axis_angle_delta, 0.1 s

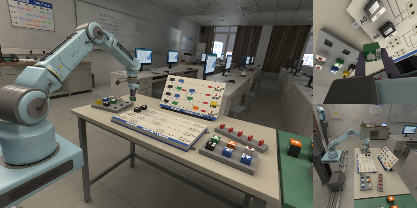R 672 93 115, 0 0 -100, -49 -87 0, 33. Base. Camera -128 -613 415, 80 51 -31, 56 -83 7

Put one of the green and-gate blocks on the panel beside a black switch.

position: -0.1 -5.4 -0.1; rotation: 0.00 0.00 -1.00 18.0; gripper: 0.0
base: 0.0 0.0 0.0
